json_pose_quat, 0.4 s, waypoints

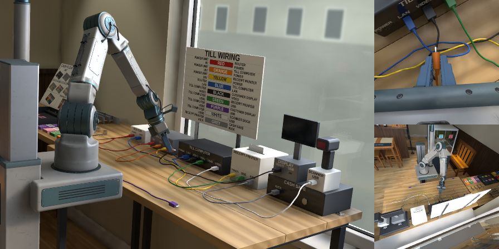R 537 127 899, 42 -18 -89, -39 -92 0, 12. Base. Camera -694 -1531 1410, 61 77 -19, 79 -61 7
{"arm": {"position": [0.537, 0.127, 0.899], "rotation": [0.050, 0.952, -0.194, 0.232], "gripper": 0.012}, "base": [0.000, 0.000, 0.000]}

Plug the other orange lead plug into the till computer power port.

{"arm": {"position": [0.586, 0.181, 0.874], "rotation": [0.005, 0.972, -0.017, 0.235], "gripper": 0.000}}
